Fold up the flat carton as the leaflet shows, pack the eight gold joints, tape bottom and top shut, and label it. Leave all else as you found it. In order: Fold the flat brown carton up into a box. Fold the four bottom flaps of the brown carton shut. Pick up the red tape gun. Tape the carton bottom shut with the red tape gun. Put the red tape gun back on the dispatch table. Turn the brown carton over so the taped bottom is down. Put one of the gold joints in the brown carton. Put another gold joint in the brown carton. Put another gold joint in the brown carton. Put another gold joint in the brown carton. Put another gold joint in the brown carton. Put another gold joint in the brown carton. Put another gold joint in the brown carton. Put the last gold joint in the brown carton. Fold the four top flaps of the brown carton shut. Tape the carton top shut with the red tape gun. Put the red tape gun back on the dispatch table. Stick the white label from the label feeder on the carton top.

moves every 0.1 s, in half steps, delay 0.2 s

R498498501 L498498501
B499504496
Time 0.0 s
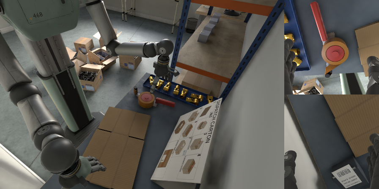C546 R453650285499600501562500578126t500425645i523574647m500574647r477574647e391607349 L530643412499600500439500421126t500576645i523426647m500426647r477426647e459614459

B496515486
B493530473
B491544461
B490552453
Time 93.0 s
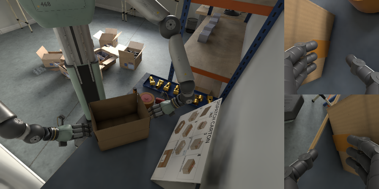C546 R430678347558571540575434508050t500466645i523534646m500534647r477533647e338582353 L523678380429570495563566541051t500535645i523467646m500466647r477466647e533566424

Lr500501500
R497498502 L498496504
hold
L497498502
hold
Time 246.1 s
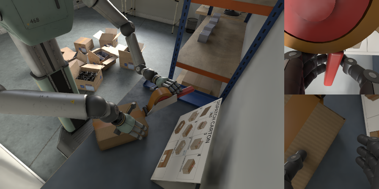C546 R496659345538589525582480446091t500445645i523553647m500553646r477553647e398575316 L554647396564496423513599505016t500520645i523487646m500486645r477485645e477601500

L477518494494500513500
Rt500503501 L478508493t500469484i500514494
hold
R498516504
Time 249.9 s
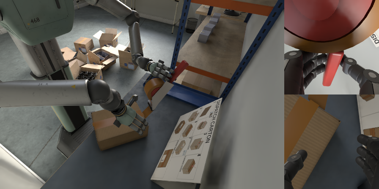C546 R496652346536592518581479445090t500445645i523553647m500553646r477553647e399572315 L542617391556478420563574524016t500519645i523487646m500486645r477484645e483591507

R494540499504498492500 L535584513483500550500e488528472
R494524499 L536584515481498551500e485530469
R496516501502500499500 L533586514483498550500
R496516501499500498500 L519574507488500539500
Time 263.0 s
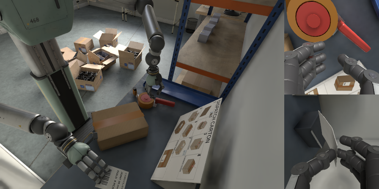C546 R468648294577534447523406474000t500500641i523523646m500513644r477523647e336617345 L524660407512599490598490518016t500518645i523481646m500485647r477485647e504560482

R495486544511504502500 L478488488506546501500t500495500i500504500m500505500r500505500
R497486543510502501500 L480488487506546501500t500495500i500504500m500506500r500505500e503486476
R497486545510502501500 L481488486504548499500t500495500i500504500m500506500r500506500e504480478
R495486544508502502500 L480490487503548501500t500495500i500504500m500506500r500506500
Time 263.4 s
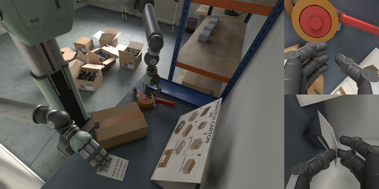C546 R467645304576540448524409466000t500500641i523523646m500513644r477523647e335619350 L519657404508599490598490481004t500513645i523486646m500491647r477491647e505557479

R497486545508500502500 L480490487503548501500t500495500i500504500
R497488545507496500500 L480488487503548501500t500495500i500504500
R494488545507494500500 L478488486501548502500i500504501
R494488542506492498500 L477490487501548502500i500504500
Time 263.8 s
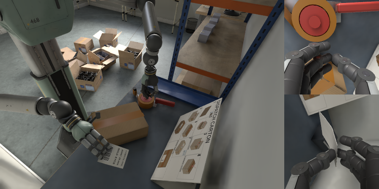C546 R467643313575543451525412461000t500500641i523523646m500513644r477523647e334620353 L516655401505599490587491451000t500509645i523490646m500494648r477495647e505554475

R495488544506492498500 L480490487501548502500i500505500
R494488545506492498500 L480488487501548502500t500496498i500501499m500504498r500502499
R495488544503490498500 L480488487500548500500
R495490544501490497500e489496498 L480490487500548500500t500496498
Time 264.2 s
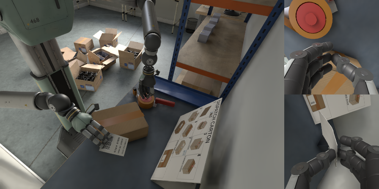C546 R466641323578545457527413458000t500500641i523523646m500513644r477523647e331620355 L511653398499600490563493422000t500508646i523494647m500493648r477496647e505552472

R495490547501490497500 L480490487498548501500t500495498
R494492545501490497500 L480488487498546501500
R497492545499490496500 L480488487498546501500
R497494545498488497500 L480490487497548502500i500501500m500505498
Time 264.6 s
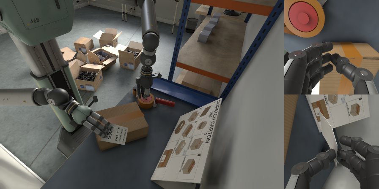C546 R465639333582544464528413460000t500500641i523523646m500513644r477523647e328620356 L507651395496599490531492405000t500507645i523493646m500493648r477497646e505550469

R495494547495488496500 L480490487497550502500
R494494545495488496500 L480490487496548501500t500497498m500504498
R494496545495488496500 L480488487496546501500e498482479
R497496545494488494500 L480488487497546502500
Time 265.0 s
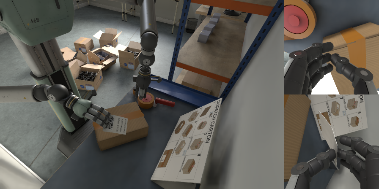C546 R465638343586541470529411464000t500500641i523523646m500513644r477523647e325619358 L503650392491599490494490401000t500507645i523494646m500493648r477497646e505547465

R497498545494486494500 L480490487494548502500
R497500545492484496500 L481490489494548502500t500497499
R498502547489484495500 L480488487494548502500
R498502544489484495500 L480490487494546502500
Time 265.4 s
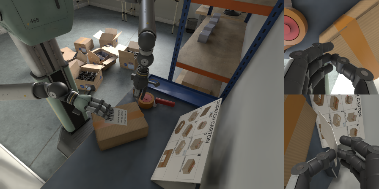C546 R464638353590536478530409472000t500500641i523523646m500513644r477523647e322618358 L498647389486599491459486410000t500507645i523494646m500493647r477497646e505544462

R497504543489484495500 L480490487491546501500
R497508543487484494500 L480488487491548501500
R498512544487484494500 L480490487491548501500
R500512543487484494500 L480490487491546501500
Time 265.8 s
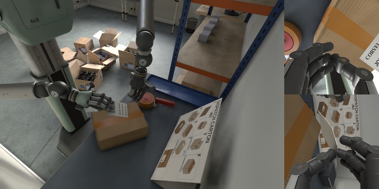C546 R464639362594531486529406484000t500500641i523523646m500513644r477523647e321618358 L494645385482598491430481432000t500507645i523494646m500493647r477497646e504541458

R501512545487484494500 L480488487491546501500
R500510540487484494500 L481490489491544504500
R499506524492490498500 L488494493494526502500t500498499
Lm500503499
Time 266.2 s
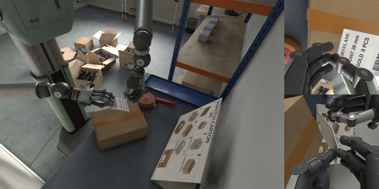C546 R464642372596526494526403497000t500500641i523523646m500513644r477523647e321618358 L490643382478597491411476461000t500507645i523494646m500493647r477497646e503539455

L498498501500502500500
hold
hold
hold
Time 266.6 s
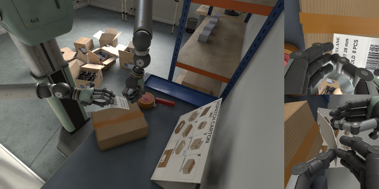C546 R464642373596526495526404499000t500500641i523523646m500513644r477523647e321618358 L490643382477597491409476465000t500507645i523494646m500493647r477497646e503538454

hold
R499498503
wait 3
R499512503 L496500501501500497500
R498526501501500504500 L493504500502500496500
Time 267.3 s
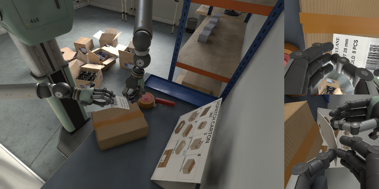C546 R465642373596526495526404499000t500500641i523523646m500513644r477523647e321618358 L490643382477597491409476465000t500507645i523494646m500493647r477497646e503538454

R492536498501500512500 L487512499503500493500
R484538494501500519500 L482520495504500488500
R481536493500500526500 L476526492504500485500
R482532495500500526500 L470532491506500484500
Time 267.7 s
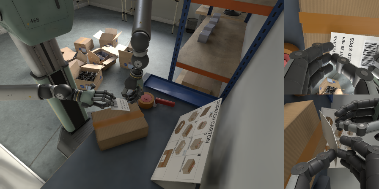C546 R464648372595532495532405498000t500500641i523523646m500513644r477523647e321618358 L488645381481598493409480465000t500507645i523494646m500493647r477497646e502539451

R489524498502500521500 L471538493506500484500
R493518500501500516500 L474540493504500485500
L479538494503500491500
R498500501499500503500 L483538497501500494500
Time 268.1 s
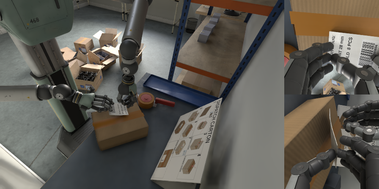C546 R461655371588548496548412498000t500500641i523523646m500513644r477523647e322618356 L483653379493600498407493464000t500507645i523494646m500493647r477497646e499543442

L489536498
L492532498
L496518501t500492496i500502499m500506498r500503499
Lt500481489i500508496m500512495r500509496
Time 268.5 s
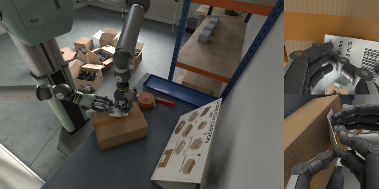C546 R460656371587550495550413498000t500500641i523523646m500513644r477523647e322617356 L480662378497600499407496464000t500507645i523494646m500493647r477497646e496548438

L498510504t500471480i500514493m500518492r500514492
Lt500471480i500513494m500519492r500512493
Li500507496
L501512504t500474483i500502499m500522491r500502499
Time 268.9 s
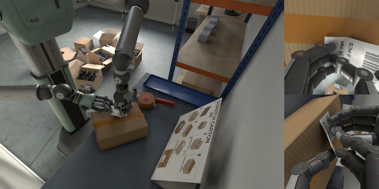C546 R460656371587550495550413498000t500499641i523523646m500513644r477523647e322618356 L479662378497600498407497464000t500503642i523504641m500492646r477508641e496548438

L502514506t500475483m500522491
hold
hold
Rt500503498m500495498 Lt500481487i500497502m500519493r500497502
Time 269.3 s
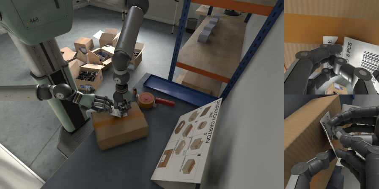C546 R460656371587550495550413498000t500499641i523523646m500513644r477523647e323618356 L479662377497600498407497464000t500501642i523508639m500491646r477512639e496548438

Rt500499500m500499500 Lt500486491i500495503m500515495r500495503
Rm500501500r500501500 Lt500492495i500492504m500511497r500492505
Rt500499500i500501500 Lt500498498i500491504m500507499r500491505
Rt500499500i500502500m500501500r500502500 L501514504t500504500i500490504m500502501r500491505
Rt500499500i500503500m500501500r500502500 Li500493503
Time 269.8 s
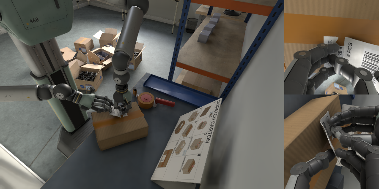C546 R460656371587550495550413498000t500498641i523523646m500514644r477523647e322618356 L479662378497600498407497464000t500504643i523501643m500492646r477504643e496548438

Rt500494500i500506500m500505500r500505500 L498512504r500496501
Rt500485502i500507500m500508501 Lt500488494i500504499m500506499r500503498
Rt500477503i500508501m500507502r500502500 Lt500477486i500510495m500512495r500509494
R499500503t500477503i500508501r500499500 Lt500471481i500513493m500516493r500513493
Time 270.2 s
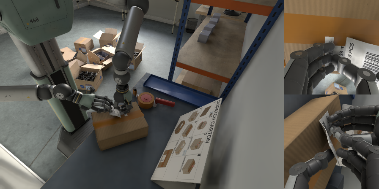C546 R460656371587550495550413498008t500493642i523526646m500518644r477527647e322618356 L480662378497600498407497464000t500507643i523496645m500494645r477500645e496548438

Rt500481502i500507501r500498500 Lt500473482m500517493
Rt500486501m500500501r500497500 Lt500475484i500504498m500519493r500505498
Rt500497501m500498501r500497500 Lr500501499
Rt500505501r500497500 Lm500522492r500499500
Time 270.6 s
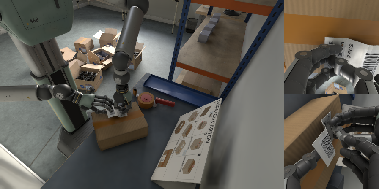C546 R460656371587550496550413498035t500470645i523532646m500523646r477526647e322617356 L479662377497600498407497464000t500500640i523508639m500490646r477512639e496548438

Rt500509500m500499500r500497500
Rt500509500i500501501r500497500 Lt500481487i500499501m500520493r500498502
Rt500507500 Lt500486491i500496503m500517495r500496503
Rt500505500r500498500 Lt500492495i500493504m500513497r500494504
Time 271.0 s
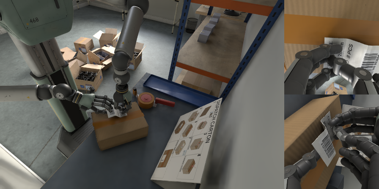C546 R460656371587550496550413498028t500475645i523533647m500521647r477523647e322618356 L479662377497600498407497464000t500500640i523508639m500490646r477511639e496548438

R496500498t500503499i500500501 Lt500498498i500491504m500509499r500492504
R489500495500502500500t500500499i500499500e493494493 Lt500503500i500491504m500505500r500491504
R481500493500506500500t500498500e487494499 Lt500505501i500492503m500502501r500492504
R473500492501510502500i500498499
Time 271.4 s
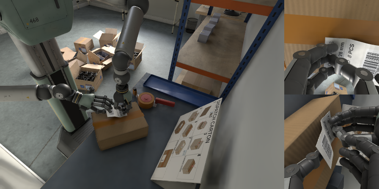C546 R459656371587550495550413497023t500480645i523532647m500521647r477521647e321617355 L480662377497600498407497464000t500504642i523499644m500492646r477503643e496548438

R463494491500516500500i500497499 Lm500500502r500497501
R456484488499520498500i500497500
R450470485500522500500i500497500
R449456481500522500500i500497500
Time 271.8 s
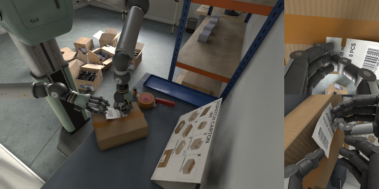C546 R450654367585550484549413491025t500478645i523529647m500521647r477521647e315615359 L480662378498600498407497464000t500508643i523495645m500493645r477499645e496548438

R465466487500516500500i500497500
R485484496i500497500
Ri500497500
Ri500497500
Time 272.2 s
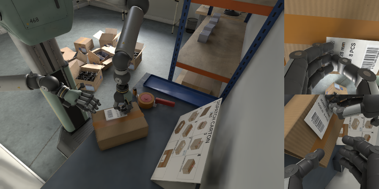C546 R444648365583550477548413486025t500478645i523526647m500521647r477521647e309613364 L480662378498600498407497464000t500508643i523495645m500493646r477498645e496548438

Ri500497500
Ri500497500
R499500503
hold
R501500502i500499500
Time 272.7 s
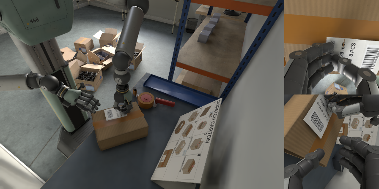C546 R444648365583550477548413486025t500478645i523522647m500521647r477521647e309613364 L480662378498600498407497464000t500508643i523495645m500493646r477498645e496548438

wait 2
L491494504
L485480503
L472480494t500494497i500502499m500504499r500502499
L460490486t500483490i500508496m500511495r500509496
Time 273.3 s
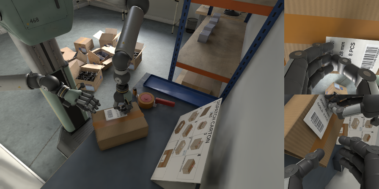C546 R444648365583550477548413486025t500478645i523521646m500521647r477521647e309614365 L479661378497600499407497464000t500508643i523494646m500492647r477498646e496547438

L469512489t500474482i500514493m500516491r500514492
L486526497t500481487i500509496m500514493r500510495
L498520501t500490494i500501500m500511495r500501500
L499508503t500500499i500494504m500508498r500494504
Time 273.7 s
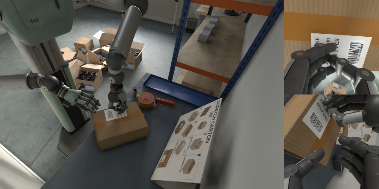C546 R444648365583550477548413486025t500478645i523521646m500521647r477521647e309613365 L473661375497600499407497464000t500499638i523504641m500491647r477508640e494549435

L499494503t500506503i500491505m500505500r500491505
L493482500t500510504i500491504m500501501r500491504
L473482492
L458492487m500501500
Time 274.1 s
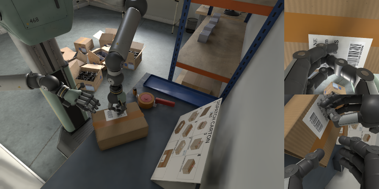C546 R444648365583550477548413486025t500478645i523521646m500521647r477521647e309614365 L472660375497600499407496464000t500503639i523497645m500491648r477501644e495548435

L467512490t500492496i500504498m500508496r500504498
L487526499t500479489i500511495m500515493r500511495
L498520501t500509503i500501501m500500501r500497501
L501506502t500510504r500493503
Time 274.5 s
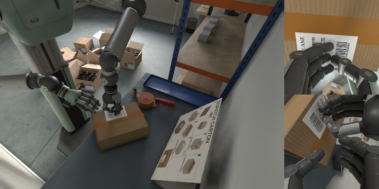C546 R444648365583550477548413486025t500478645i523521646m500521647r477521647e309613365 L466662373497600499407497464000t500503639i523499644m500493646r477503643e492550431

L499494503m500499502
L493482500t500507502
L478482493t500503501m500499500
L463492488t500502501m500501499
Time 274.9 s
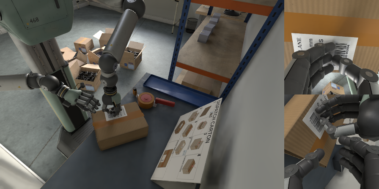C546 R444648365583550477548413486025t500478645i523521646m500521647r477521647e309614365 L466660373496600499407496464003t500513643i523497646m500492648r477497646e492549431

L468512492
Ri500505503 L482522498t500500501
Ri500509504 L494518502m500501500
Ri500510504 Lt500499501m500501501
